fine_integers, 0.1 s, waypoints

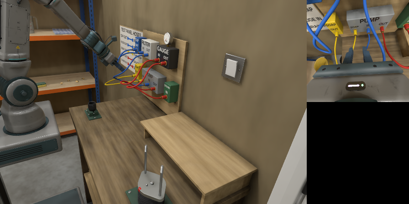R 539 129 257, 70 1 -72, -3 -100 -4, 29. Camera 127 -888 582, 47 77 -43, 86 -51 5
53878,12936,25739,-28867,593,-11752,2900

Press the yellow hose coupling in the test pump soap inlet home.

55917,13450,23139,-28949,538,-11765,2900
